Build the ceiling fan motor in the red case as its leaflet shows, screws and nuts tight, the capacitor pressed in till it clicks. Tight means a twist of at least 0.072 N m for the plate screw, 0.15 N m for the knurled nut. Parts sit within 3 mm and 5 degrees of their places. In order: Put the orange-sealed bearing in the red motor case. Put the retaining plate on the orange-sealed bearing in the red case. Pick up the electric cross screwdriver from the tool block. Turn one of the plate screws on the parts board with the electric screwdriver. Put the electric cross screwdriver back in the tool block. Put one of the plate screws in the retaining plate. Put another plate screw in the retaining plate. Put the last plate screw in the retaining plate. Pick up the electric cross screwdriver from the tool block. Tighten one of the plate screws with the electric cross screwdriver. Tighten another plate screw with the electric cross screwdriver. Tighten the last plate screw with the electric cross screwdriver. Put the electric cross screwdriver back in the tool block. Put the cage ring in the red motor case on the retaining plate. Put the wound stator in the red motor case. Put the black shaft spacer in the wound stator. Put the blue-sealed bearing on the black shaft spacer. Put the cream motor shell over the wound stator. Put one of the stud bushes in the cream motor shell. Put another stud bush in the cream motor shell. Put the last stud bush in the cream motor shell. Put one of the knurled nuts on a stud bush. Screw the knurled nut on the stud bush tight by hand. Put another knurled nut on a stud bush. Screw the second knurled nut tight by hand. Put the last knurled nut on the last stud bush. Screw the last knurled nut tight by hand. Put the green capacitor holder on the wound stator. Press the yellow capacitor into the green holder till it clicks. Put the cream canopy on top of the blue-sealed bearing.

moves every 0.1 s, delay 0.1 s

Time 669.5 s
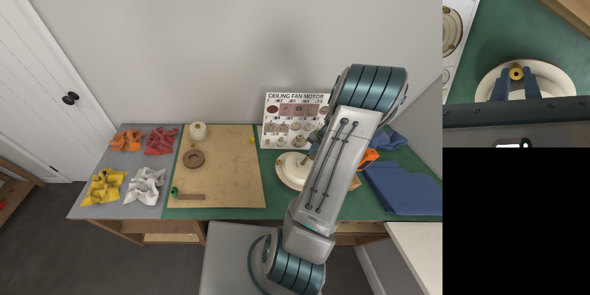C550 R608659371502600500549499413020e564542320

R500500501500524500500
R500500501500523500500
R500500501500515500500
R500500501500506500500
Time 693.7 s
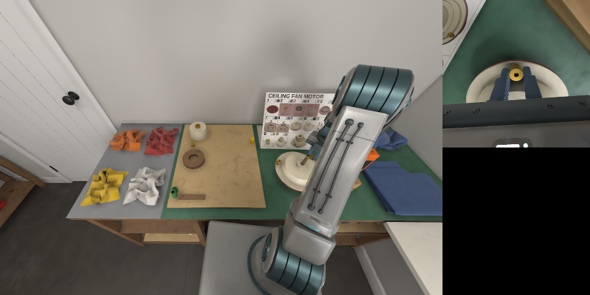C550 R608659371502600501565499424020e566542319

R500501500500510500500
R500501500500510500500
R500501500500510500500
R500501500500511500500
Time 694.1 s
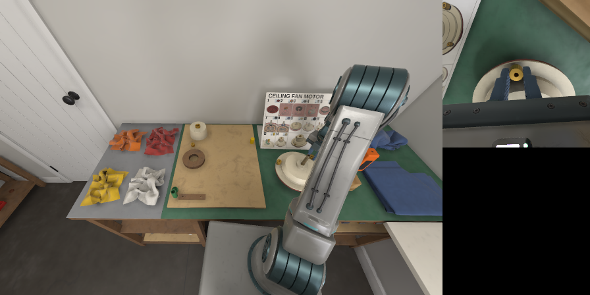C550 R608659371502600501554500416020e565543320

R500501500500509500500
R500501500500506500500
R500501500500505500500
R500501500500505500500
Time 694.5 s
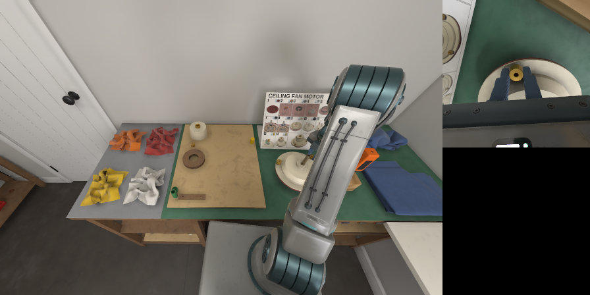C550 R609659371502600500545500411020e564543321

R500501500500504500500
R500501500500504500500
R500500500500505500500
R500500500500508500500
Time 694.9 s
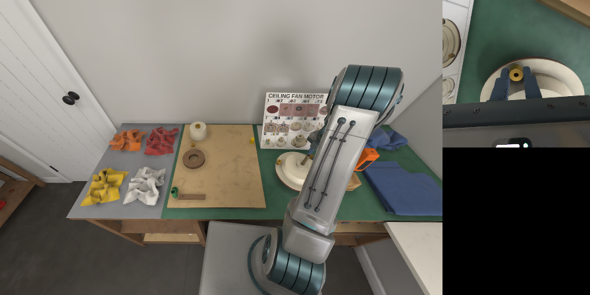C550 R609659371502600500540500408021e564543321

R500500500500507500500
R500500500500504500500
hold
hold
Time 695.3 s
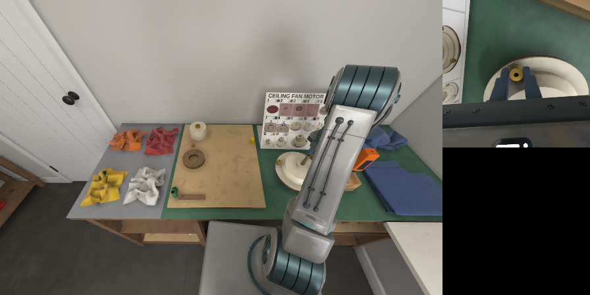C550 R609659371502600500533500405021e563543321

R500500500500501500515
R500500500500501500506
R500500500500500500500
hold
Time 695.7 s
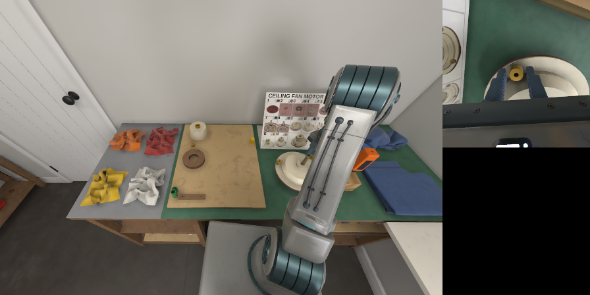C550 R609660371502600500532500405027e563543321

hold
hold
R500495499
R499489499
R499478500
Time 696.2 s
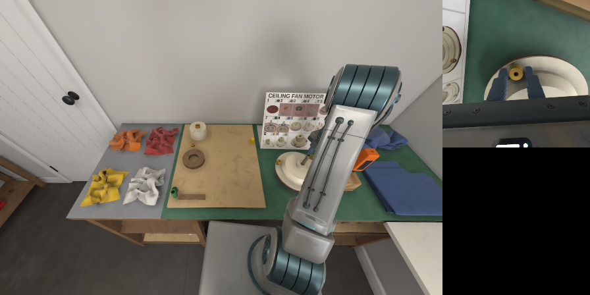C550 R609658370502600500532500405027e563543321

R497470502
R485472506
R470480511
R459491515
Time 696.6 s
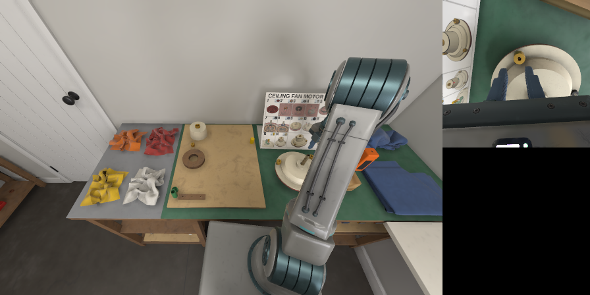C550 R604647372502600500532500405027e559538317

R455498516
R454501515
R455500515
R456500514500497500500
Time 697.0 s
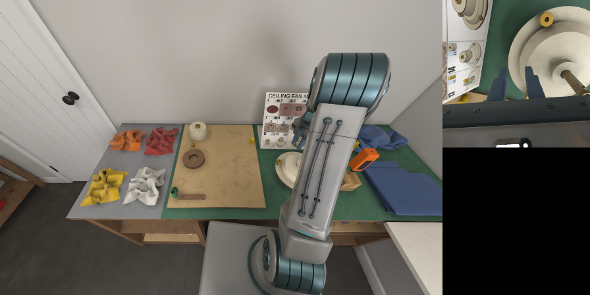C550 R585646379502600500532499405027e550536316

R456501512500494500504
R455502510500491500500
R454503509500489500500
R454504509500488501500
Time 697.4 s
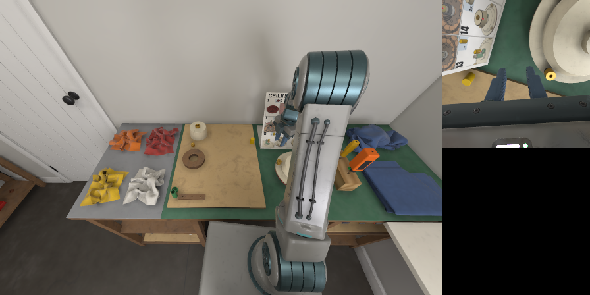C550 R566647384502600500541499409031e542535317

R455504509500487501500
R455503508500487500500
R454501508500487500500
R453500508500487500503
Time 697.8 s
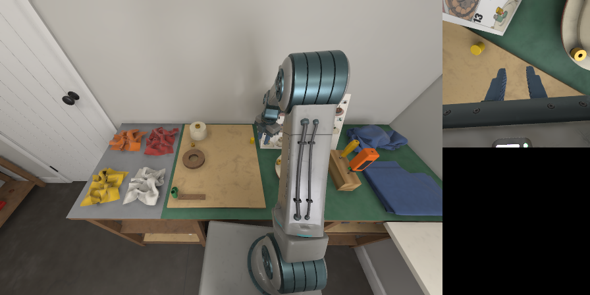C550 R546648388502600500558499418031e535536318

R453500508500487500500
R453501507500487500496
R454502506500487501497
R454503506500488501500
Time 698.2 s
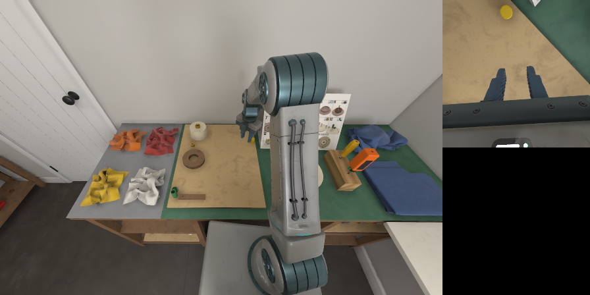C550 R526648391502600501572499431030e528537319

R453503507500488500500
R453502508500487500500
R453502507500487500500
R456503507501487500500
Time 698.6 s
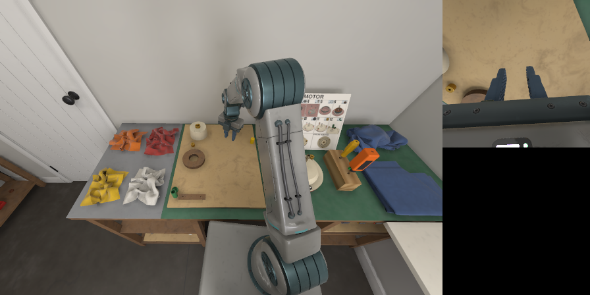C550 R506649394502600501584499446031e521541321

R456504506501487500505
R457504507500487500500
R457502508500487501497
R455502507500488501500
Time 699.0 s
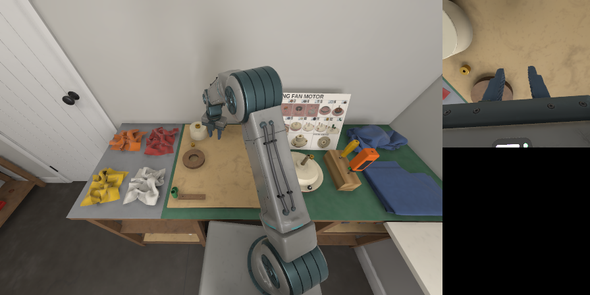C550 R487651397502600501593499463036e513546325

R454502506500488500500
R454503506500488500500
R456505508500489500500
R461513507
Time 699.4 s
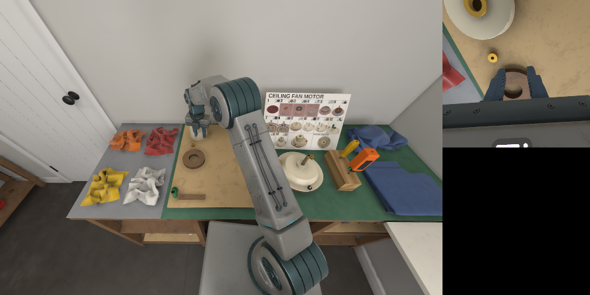C550 R467652400501600501598499480033e505553328

R468522505501498501500
R481529502
R494530501
R500524500500500500500
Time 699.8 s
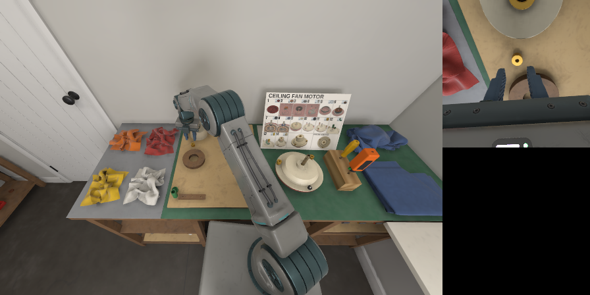C550 R456662402501600502599500484033e497563332

R501516500
R500508500
hold
hold
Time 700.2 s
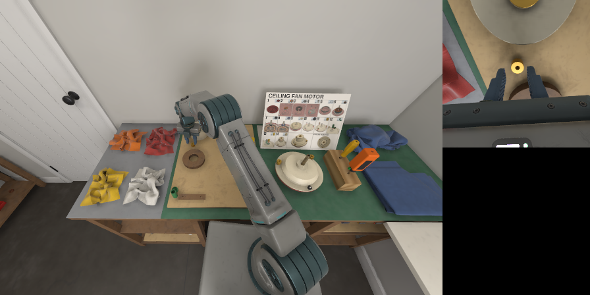C550 R456668402501600501599499484033e496567334

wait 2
R501500501
R501502502500500500503
R501505502
R502506501500500500495
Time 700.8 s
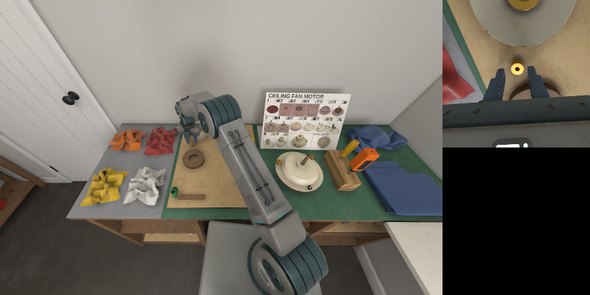C550 R456668402501600502599500484036e496568334

R502507501
R501507501
R500505500
R500503500
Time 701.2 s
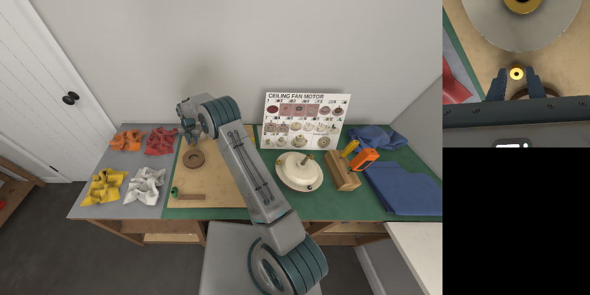C550 R457671403501600502599500484029e496569335

hold
hold
hold
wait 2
R500500500500500500471
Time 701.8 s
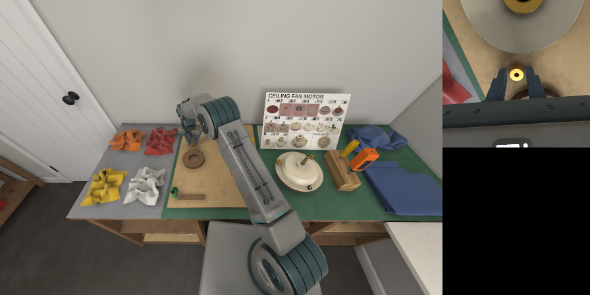C550 R457672403501600502599500484029e496570336

hold
hold
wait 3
R501494499
R501488499
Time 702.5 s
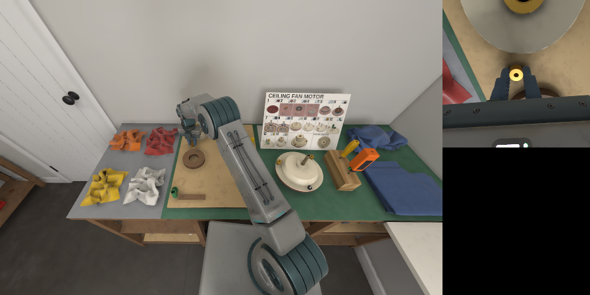C550 R457672403501600502599500484020e496570336

R501477500
R503469501
R510462496
R519462489
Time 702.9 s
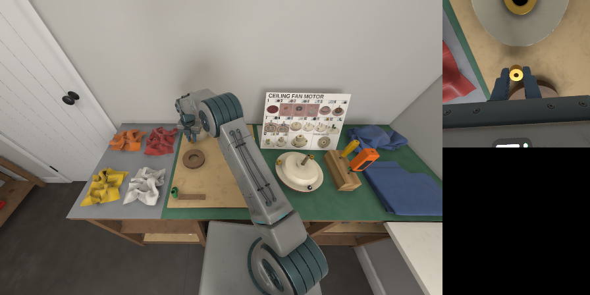C550 R457663403501600502599500484020e497565333

R530473483500498500500
R538488478500495500500
R542497476499492500500
R542498475499490500500
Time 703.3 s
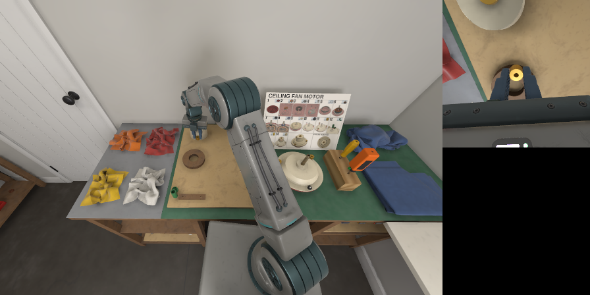C550 R469652396500600502599500487020e505551327

R542497475500489499500
R541495475500488499500
R540495474500488500500
R540497473499489500500
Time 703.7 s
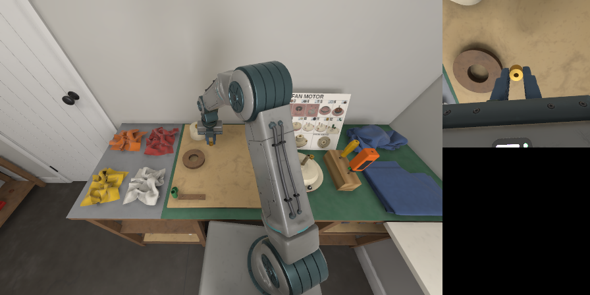C550 R486651385500600502600499503020e516540319

R540498474499489500500
R542498476500488500500
R543497476500488500500
R543497475500489499500
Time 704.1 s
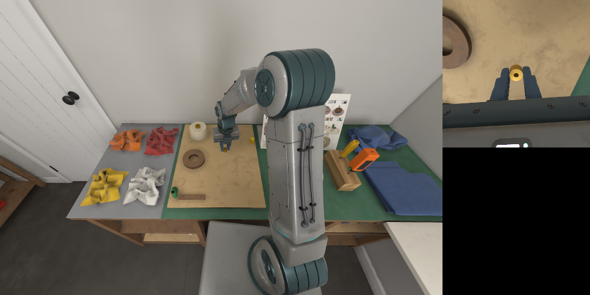C550 R503650374500600502598500520020e526533312

R541498474499489499500
R540499474499488500500
R541499474500488500500
R542498473500489500500
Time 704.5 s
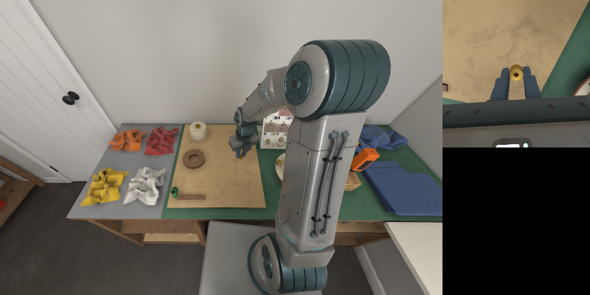C550 R521649363499600502593500537020e535527303

R542496473500489500500
R542496474500488499500
R541497475500488499500
R540498474499489500500
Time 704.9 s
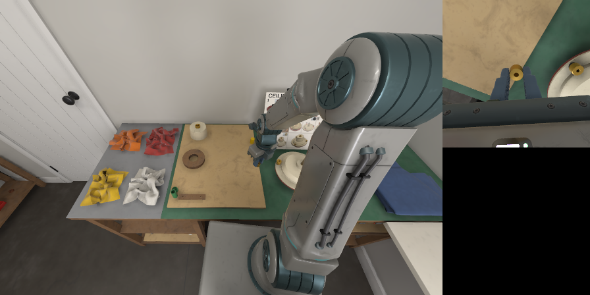C550 R538648352499600502585499552020e541523293

R541498473499489500500
R542498472500488499500
R543498474500488499500
R544499478500489500500
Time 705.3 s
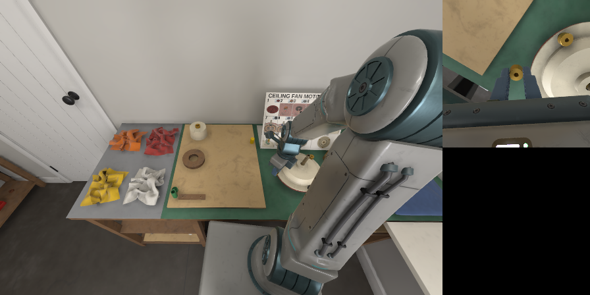C550 R556647340499600502575500566020e545521285

R548499484499491500500
R550500489499493499500
R549501493
R545504496
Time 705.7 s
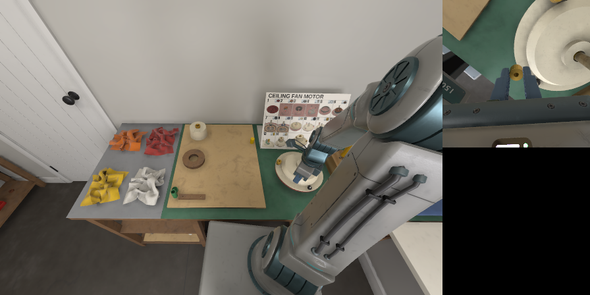C550 R576647333499600501565500576020e551521283

R536513498500500500500
R525521499
R512521500
R503515500
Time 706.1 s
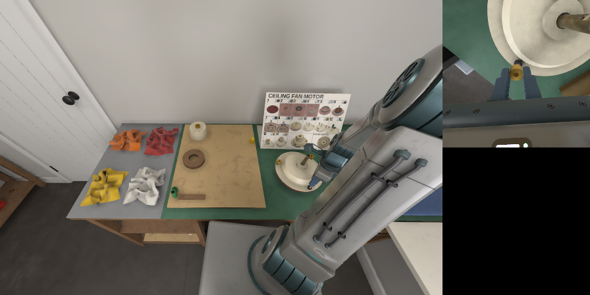C550 R591652331498600501565500576020e560524289

R499508499
hold
hold
hold
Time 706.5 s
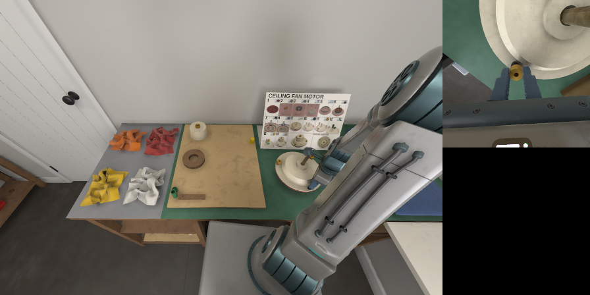C550 R592656331499600501565500576020e562526292

R499500500500502500500
R499500499500504500500
R499500499500506500500
R499501499500507500500
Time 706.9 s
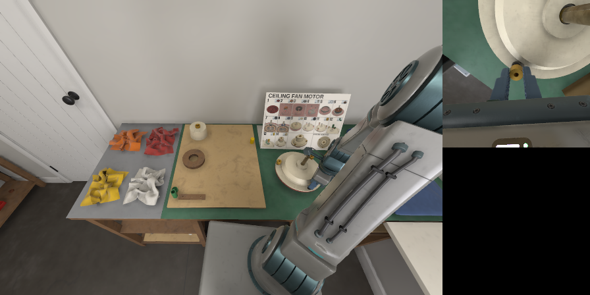C550 R592656331499600501568500574020e562526292

R499501500500506500500
R500501500
R500502500
hold
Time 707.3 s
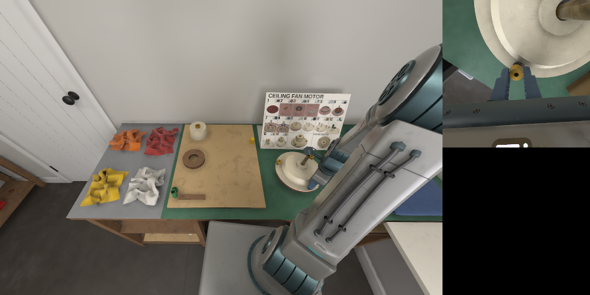C550 R592657331499600501572500569020e562526292

R500501500
R500501500
hold
R500500500
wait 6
R500501500500501500500
R500501500500508500500
